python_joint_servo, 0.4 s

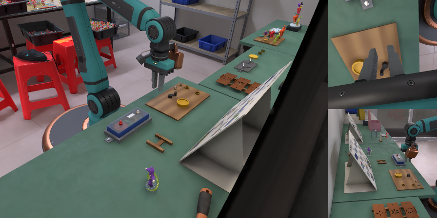R joints 19 -23 129 -1 74 -90, 394 -119 93, 0 -1 -100, -95 32 0, 20. Camera 668 -917 570, -24 79 -57, 94 33 6
arm.servo_j([0.333, -0.394, 2.246, -0.015, 1.287, -1.576])
arm.gripper.move(0.020)

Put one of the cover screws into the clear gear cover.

arm.servo_j([0.015, -0.382, 2.242, -0.003, 1.281, -1.262])
